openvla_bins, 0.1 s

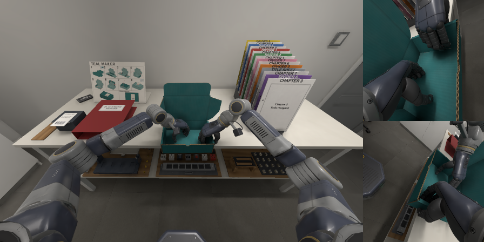R 145 115 621, 12 75 65, -99 5 13, 25, tips 16 30 124, 21 68 125, 4 71 125, -12 71 122, -28 68 109. L -3 89 673, 0 76 65, -79 41 -47, 59, tips 16 -9 124, 21 -83 125, 4 -81 125, -12 -85 121, -28 -87 109. Base. Head 0 41. Camera 1328, 0 -75 -66

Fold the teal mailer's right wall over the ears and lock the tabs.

128 128 128 128 128 128 27 128 130 127 128 128 128 128 128 128 128 128 128 128 128 128 128 128 127 128 128 128 157 128 128 128 128 128 128 128 128 128 128 128 128 128 128 128 128 128 128 128 128
